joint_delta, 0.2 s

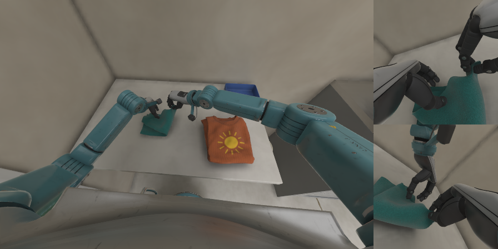R joints 71 12 -89 74 63 -20 6, 541 109 929, 18 33 -93, 45 81 38, 0, tips 17 41 123, 22 56 125, 4 53 123. L joints 27 27 -29 104 16 -79 63, 524 195 891, 5 -30 -95, -91 -40 8, 39, tips 15 -20 124, 22 -74 125, 4 -74 125. Torso joints 358. Base. Head 5 56. Camera 122 6 1401, 56 4 -83, 8 -100 0

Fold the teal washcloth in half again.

R498508506511486494511500t502521490i499484493m500495497 L512500507502522477494501t500500500i500500500m500500500 E500500
